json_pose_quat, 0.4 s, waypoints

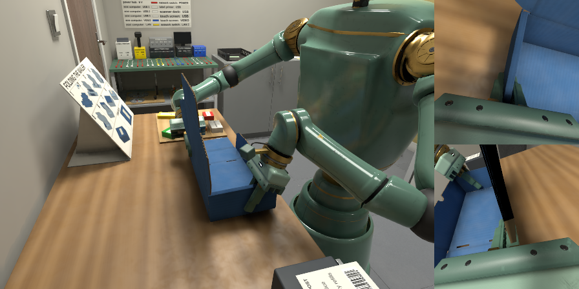R 535 -79 859, 9 88 -47, 99 -12 -3, 3. L 463 170 837, 42 -3 -91, -9 -100 -1, 13. Base. Camera 704 612 1258, -30 -83 -47, -94 34 1
{"right": {"position": [0.535, -0.079, 0.859], "rotation": [0.351, -0.648, -0.562, -0.375], "gripper": 0.003}, "left": {"position": [0.463, 0.170, 0.837], "rotation": [0.005, 0.976, -0.046, 0.215], "gripper": 0.013}, "base": [0.000, 0.000, 0.000]}

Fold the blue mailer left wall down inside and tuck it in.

{"right": {"position": [0.532, -0.075, 0.855], "rotation": [0.344, -0.652, -0.569, -0.366], "gripper": 0.000}, "left": {"position": [0.463, 0.166, 0.832], "rotation": [0.013, 0.975, -0.045, 0.219], "gripper": 0.008}}
